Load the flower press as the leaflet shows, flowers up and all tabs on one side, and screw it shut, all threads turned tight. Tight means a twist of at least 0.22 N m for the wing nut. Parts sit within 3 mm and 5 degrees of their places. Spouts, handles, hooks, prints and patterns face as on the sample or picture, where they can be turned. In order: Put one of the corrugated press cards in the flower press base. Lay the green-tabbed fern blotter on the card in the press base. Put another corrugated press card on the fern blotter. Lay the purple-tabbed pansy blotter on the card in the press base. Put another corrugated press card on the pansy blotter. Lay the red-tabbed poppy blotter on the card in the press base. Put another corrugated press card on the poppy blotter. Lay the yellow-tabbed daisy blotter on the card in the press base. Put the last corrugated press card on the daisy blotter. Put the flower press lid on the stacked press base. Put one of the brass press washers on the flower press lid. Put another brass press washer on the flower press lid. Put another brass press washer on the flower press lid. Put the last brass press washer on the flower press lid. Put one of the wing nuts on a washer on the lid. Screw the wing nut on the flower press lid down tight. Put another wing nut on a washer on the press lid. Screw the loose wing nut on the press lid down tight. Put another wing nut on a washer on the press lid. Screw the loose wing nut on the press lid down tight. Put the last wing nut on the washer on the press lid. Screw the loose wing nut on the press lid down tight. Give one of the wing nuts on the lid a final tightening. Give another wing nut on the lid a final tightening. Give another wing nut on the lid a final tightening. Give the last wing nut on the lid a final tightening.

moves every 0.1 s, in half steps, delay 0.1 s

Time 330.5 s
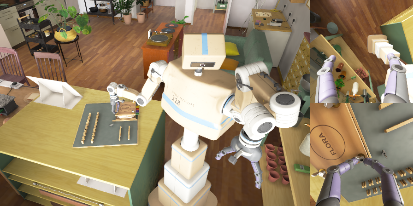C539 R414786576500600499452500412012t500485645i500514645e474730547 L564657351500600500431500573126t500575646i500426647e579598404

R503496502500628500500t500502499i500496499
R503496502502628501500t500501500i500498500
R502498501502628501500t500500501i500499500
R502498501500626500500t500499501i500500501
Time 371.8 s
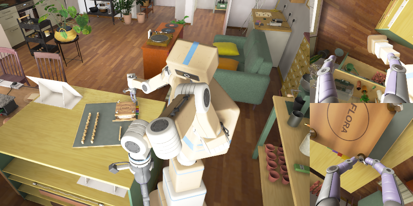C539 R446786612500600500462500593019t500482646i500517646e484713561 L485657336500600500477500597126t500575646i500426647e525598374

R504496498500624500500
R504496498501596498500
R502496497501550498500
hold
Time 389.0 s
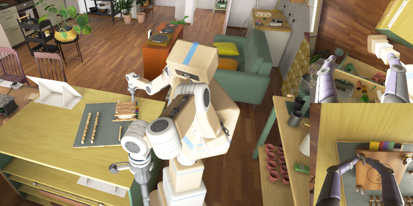C539 R446785612500600500505500400018t500482646i500517646e491717562 L485657336500600500477500597126t500575646i500426647e525598374

R501504498500550500500
R501512498500600500500e474488494
R503508499500626500500e466482494
R503500499500626500500e467478497
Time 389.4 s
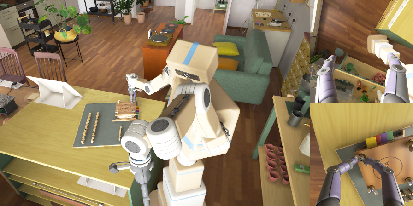C539 R446787612500600499462499408019t500482646i500517646e489716561 L485657336500600500477500597126t500575646i500426647e525598374

R503496499501628498500
R504496498501626498500
R504498498501624498500i500499500
R503498499500626500500
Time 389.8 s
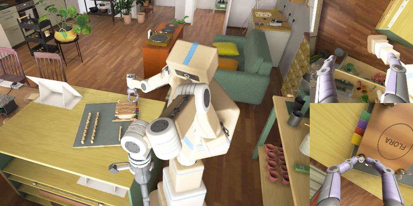C539 R446787612500600499404500472019t500482646i500518647e483712561 L485657336500600500477500597126t500575646i500426647e525598374

R503496499500628500500t500501499
R504496498500626500500
R504496498501628498500i500499500
R503496499501626498500
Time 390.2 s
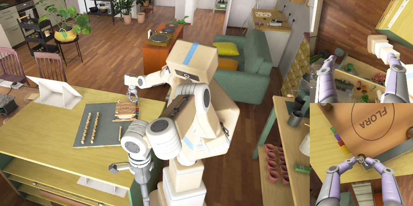C539 R446787612499600500419500558019t500482646i500517647e477705563 L485657336500600500477500597126t500575646i500426647e525598374

R502496497500628500500
R504494498500626500500t500501500i500499500
R504496498500626500500
R504494498500608500500
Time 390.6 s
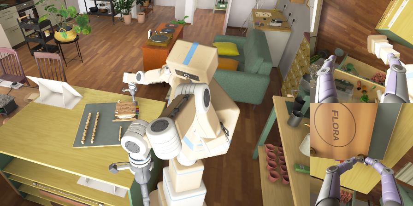C539 R446787612500600500495500600019t500482646i500517647e475699566 L485657336500600500477500597126t500575646i500426647e525598374

R502486497500526500500
R503478499500436500500
R504476498500386500500
R505478496500374500500
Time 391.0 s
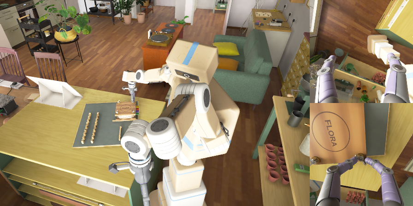C539 R446785613500600500496500600018t500483646i500517647e474697567 L485657336500600500477500597126t500575646i500426647e525598374

R504480498500374500500
R502484497499372502500i500501500
R504490498499372502500
R504496498500372500500e517526491
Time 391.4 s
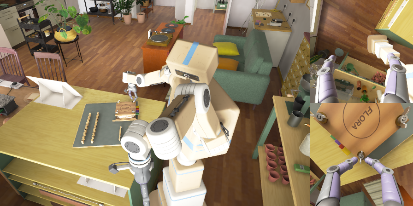C539 R446782612500600500420500560018t500483646i500517647e475702563 L485657336500600500477500597126t500575646i500426647e525598374

R504496498500372500500
R503496499500374500500
R504496498500372500500
R502496497500372500500
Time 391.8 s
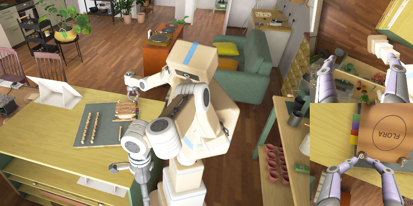C539 R446782612501600500404500473018t500483646i500517647e480709562 L485657336500600500477500597126t500575646i500426647e525598375

R503496499499376502500
R503500499499376502500
R503510499499374502500
R502520497499390502500
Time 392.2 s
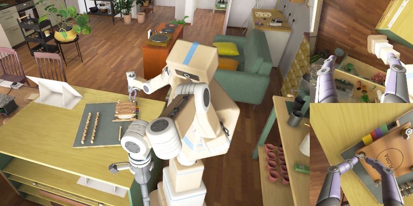C539 R446782612501600500461500408018t500483646i500517647e486715561 L485657336500600500477500597126t500575646i500426647e525598375

R502522497501474503500
R501518498501566503500
R503508499502616501500
R503500499500628500500i500499500
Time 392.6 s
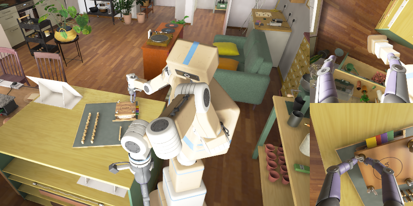C539 R446787612500600499462499407019t500483646i500518647e487715561 L485657336500600500477500597126t500575646i500426647e525598374

R503496499500630500500t500499500
R503496499500628500500
R504496498501624498500
R504496498501624498500
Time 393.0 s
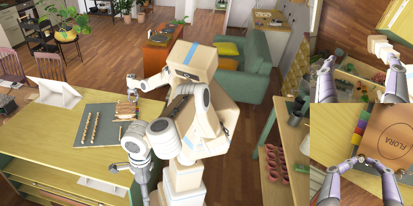C539 R446787612500600499404499473019t500482646i500518647e482711561 L485657336500600500477500597126t500575646i500426647e525598375

R503496499500626500500t500501500
R504496498500628500500i500498499
R504496498500624500500
R504496498500626500500
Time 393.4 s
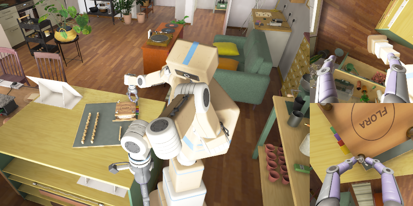C539 R446787612500600500419500558019t500482646i500518647e477704563 L485657336500600500477500597126t500575646i500426647e525598375

R504496498500626500500
R504496498500626500500
R502496497500624500500t500501500
R503496499500618500500
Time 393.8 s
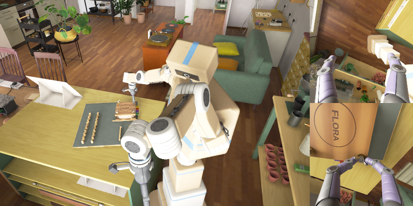C539 R446788612499600500495500600019t500482646i500517646e475699566 L485657336500600500477500597126t500575646i500426647e525598375

R504496498500576500500
R504496498500532500500i500498500
hold
hold
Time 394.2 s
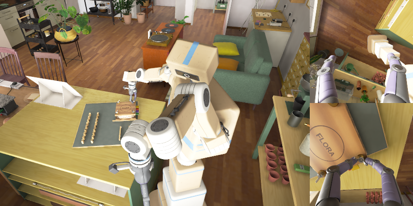C539 R446788612500600500539500592019t500482646i500517647e475696568 L485657336500600500477500597126t500575646i500426647e525598375

R502486497500450500500
R504478498500400500500t500502500
R504474498500374500500t500501500i500499500
R504476498500370500500i500501500
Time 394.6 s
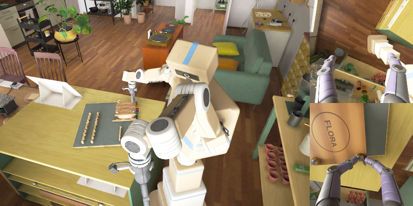C539 R446785612500600500497500600016t500483646i500516647e474697567 L485657336500600500477500597126t500575646i500426647e525598375

R504480498500372500500t500499500
R504486498500372500500
R504492498500374500500
R504494498500372500500
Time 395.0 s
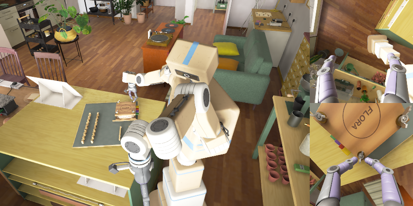C539 R446782612500600500419500559018t500483646i500517647e475701564 L485657336500600500477500597126t500575646i500426647e525598375

R504496498500374500500
R504496498500374500500
R504496498499376502500
R504496498499376502500
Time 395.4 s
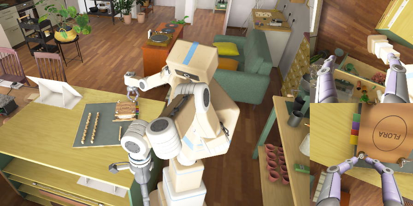C539 R446782612500600500404500473018t500483646i500517647e480709561 L485657336500600500477500597126t500575646i500426647e525598375

R503496499500376500500
R501500498500372500500
R501510498499374502500
R503520499499390502500
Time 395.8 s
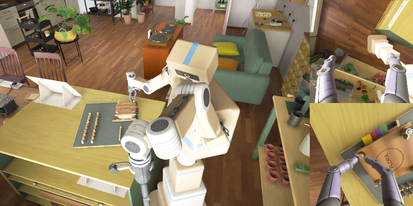C539 R446782612501600500450500413018t500483646i500517647e486715561 L485657336500600500477500597126t500575646i500426647e525598375

R504522498501476503500
R503518499502564501500
R501508498502616501500
R501500498500626500500
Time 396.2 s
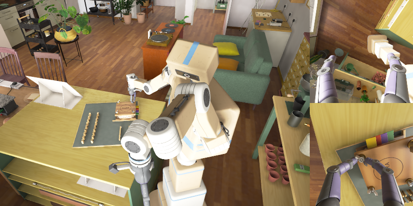C539 R446787612501600500462500407018t500482646i500517647e487715561 L485657336500600500477500597126t500575646i500426647e525598374

R504496498500628500500
R503496499500628500500
R503496499500626500500
R503496499500624500500
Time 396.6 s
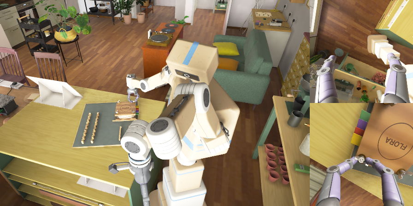C539 R446788612500600499404499473019t500482646i500517647e482711561 L485657336500600500477500597126t500575646i500426647e525598375

R504496498501626498500
R504496498501626498500
R503496499500626500500
R503496499500628500500t500501499
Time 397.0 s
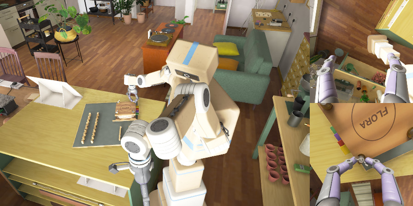C539 R446788612500600500418500558019t500482646i500517647e477704563 L485657336500600500477500597126t500575646i500426647e525598375

R504496498500628500500
R504496498500626500500
R504494498500628500500
R504494498500626500500
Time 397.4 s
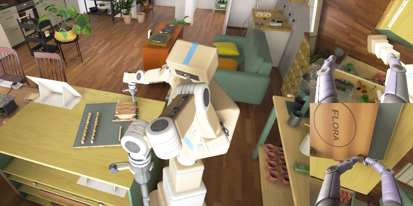C539 R446788612500600500495500600019t500482646i500517647e475699567 L485657336500600500477500597126t500575646i500426647e525598375

R502496497500616500500t500502500e498494503
R502496497500608500500i500499500
R504496498500604500500e498502496
R503496499500596500500
